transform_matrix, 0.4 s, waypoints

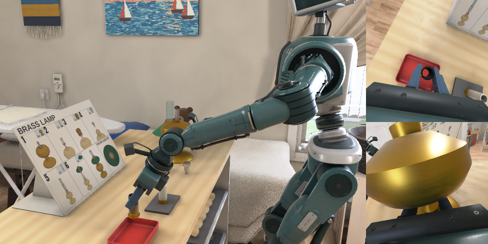R 556 9 58, 45 87 -17, 89 -46 0, 38. L 492 589 105, 54 6 -84, 13 -99 1, 26. Base. Camera 117 1373 566, 28 -92 -27, -96 -29 0
right matrix: 0.078 0.888 0.453 0.556 0.155 -0.459 0.875 0.009 0.985 0.002 -0.173 0.058; gripper: 0.038
left matrix: 0.832 0.130 0.540 0.492 0.116 -0.991 0.061 0.589 0.543 0.012 -0.840 0.105; gripper: 0.026
base: 0.000 0.000 0.000

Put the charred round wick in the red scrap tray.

right matrix: 0.078 0.888 0.453 0.556 0.155 -0.460 0.874 0.009 0.985 0.002 -0.174 0.058; gripper: 0.028
left matrix: 0.832 0.139 0.537 0.491 0.118 -0.990 0.073 0.594 0.542 0.003 -0.840 0.071; gripper: 0.020
